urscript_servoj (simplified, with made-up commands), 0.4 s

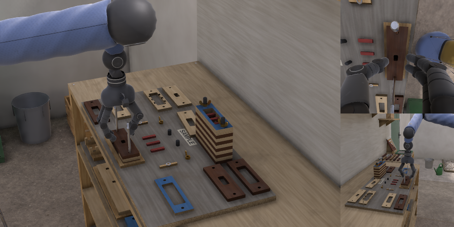R joints 106 33 -117 125 -68 1 -1, 607 -124 94, 1 1 -100, -100 1 -1, 43, tips 0 -33 177, 15 32 178, -15 32 178. Torso joints 737. Base. Camera 200 -1721 1025, 30 83 -47, 93 -36 -3
servoj([1.8553, 0.5845, -2.0356, 2.1757, -1.1831, 0.0118, -0.0154])
rq_move(183)
set_thumb([0.000, -0.033, 0.177])
set_index([0.015, 0.032, 0.178])
set_middle([-0.015, 0.032, 0.178])
set_torso([0.737])
set_base([0.000, 0.000, 0.0000])

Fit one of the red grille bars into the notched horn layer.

servoj([1.8462, 0.5401, -2.0348, 2.0342, -1.1823, 0.0642, -0.0723])
rq_move(213)
set_thumb([0.000, -0.019, 0.173])
set_index([0.015, 0.021, 0.176])
set_middle([-0.015, 0.021, 0.175])
set_base([0.000, 0.000, 0.0001])
